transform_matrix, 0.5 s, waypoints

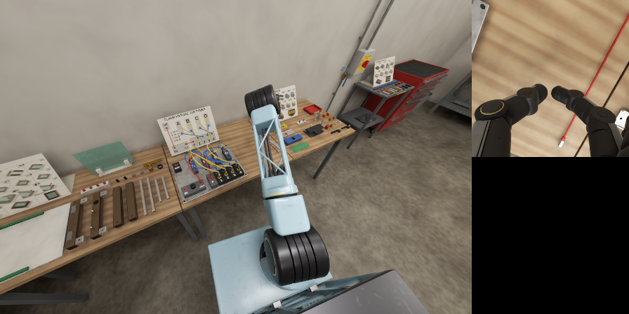R 919 -275 1026, 21 14 -97, 54 -84 0, 4, tips 0 -16 175, 30 124 157, 0 11 176, -30 124 158. Base. Head -17 49. Camera 15 180 1836, 63 -20 -75, -30 -96 0
matrix: 0.813 0.543 0.212 0.919 0.524 -0.840 0.142 -0.275 0.255 -0.004 -0.967 1.026; gripper: 0.004; thumb: 0.000 -0.016 0.175; index: 0.030 0.124 0.157; middle: 0.000 0.011 0.176; ring: -0.030 0.124 0.158
base: 0.000 0.000 0.000
head: -0.301 0.850

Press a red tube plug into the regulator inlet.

matrix: 0.966 0.249 0.066 0.891 0.255 -0.961 -0.106 -0.376 0.037 0.119 -0.992 0.974; gripper: 0.000; thumb: 0.000 -0.010 0.176; index: 0.030 0.124 0.158; middle: 0.000 0.006 0.178; ring: -0.030 0.124 0.156
head: -0.298 0.850
